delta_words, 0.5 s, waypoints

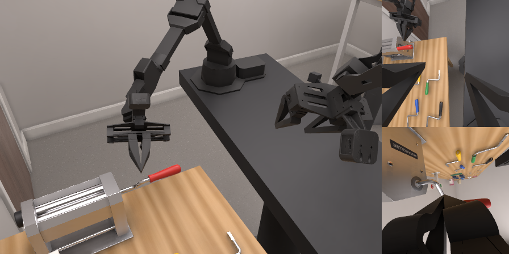R -117 542 544, 14 29 -95, 98 11 18, 0. L 189 387 488, -39 84 38, 92 33 20, 66. Camera 1511, 0 62 79, 100 1 0

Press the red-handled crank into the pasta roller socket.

R right 5 down 21 near 23 cw 1 L right 0 tipaway 0
